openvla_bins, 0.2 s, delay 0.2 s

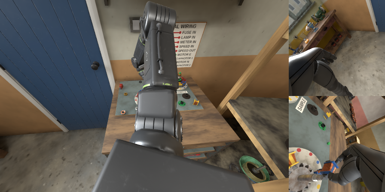R 36 -30 662, -12 86 49, 89 31 -34, 14, tips 13 22 104, 13 58 105, 5 38 53, -8 36 47, -18 35 43. L -505 398 71, 0 73 68, 97 18 -19, 81, tips 13 10 103, 18 -89 104, 3 -90 105, -11 -90 102, -24 -88 86. Base. Head -75 43. Camera 1406, 0 -73 -68

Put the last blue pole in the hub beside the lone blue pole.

132 132 133 128 139 137 0 128 128 128 128 128 128 128 128 128 128 128 128 128 128 128 128 128 128 128 128 128 255 128 128 128 128 128 128 128 128 128 128 128 128 128 128 128 128 128 128 128 128
